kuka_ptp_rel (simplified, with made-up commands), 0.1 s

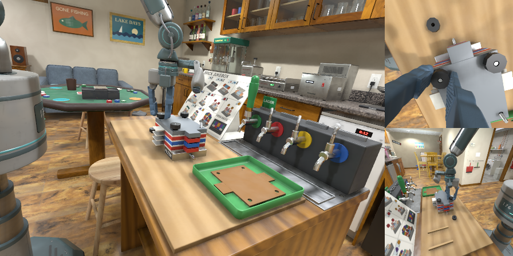R joints 23 42 105 0 32 105, 528 -212 117, 1 0 -100, 78 -62 0, 28. Torso joints 258. Camera 228 -828 295, 53 79 -30, 84 -53 10

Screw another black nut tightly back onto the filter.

PTP_REL {A1 0.03, A2 -0.02, A3 0.05, A4 0.06, A5 -0.10, A6 1.91}
GRIP(1.5)
